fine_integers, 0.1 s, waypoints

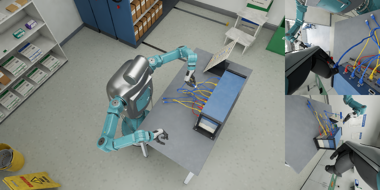R 515 -270 1190, 65 0 -76, 1 100 1, 14, tips 15 26 124, 15 68 126, 6 44 74. L 463 245 1175, 63 2 -77, 27 93 24, 2, tips 15 -34 124, 16 -57 125, 6 -45 63. Base. Camera 734 -658 2526, -36 39 -85, 82 57 -9
51489,-27012,118965,126,24312,91,1426,1534,2639,12433,1543,6761,12573,646,4368,7419,46343,24517,117538,4534,24232,1826,212,1535,-3406,12382,1586,-5749,12514,639,-4487,6294,0,0,0

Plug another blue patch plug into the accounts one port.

51468,-27014,118979,165,24298,40,1409,1563,2664,12429,1549,6739,12534,643,4376,7437,44526,34197,115538,1699,23943,584,0,1915,-6045,11287,2123,-3142,11267,635,-4495,6295,53,24,-2
